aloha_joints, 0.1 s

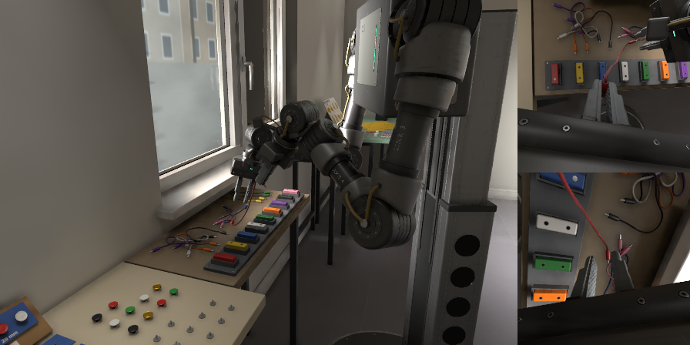R joints 7 -2 -18 107 -3 -96 -77, 482 -121 843, 29 8 -95, 94 15 30, 22. L joints 10 9 -49 133 21 -100 0, 402 40 957, 46 -32 -83, -56 -83 1, 8. Torso joints 830. Base. Camera 345 958 1235, 7 -96 -27, -100 -6 -2
[0.175, 0.165, -0.862, 2.317, 0.361, -1.746, -0.007, 0.07, 0.115, -0.033, -0.321, 1.872, -0.057, -1.682, -1.351, 0.20, 0.830, 0.000, 0.000, 0.000]

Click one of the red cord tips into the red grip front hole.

[0.175, 0.164, -0.862, 2.316, 0.361, -1.745, -0.006, 0.00, 0.115, -0.033, -0.319, 1.872, -0.057, -1.682, -1.353, 0.20, 0.830, 0.000, 0.000, -0.001]
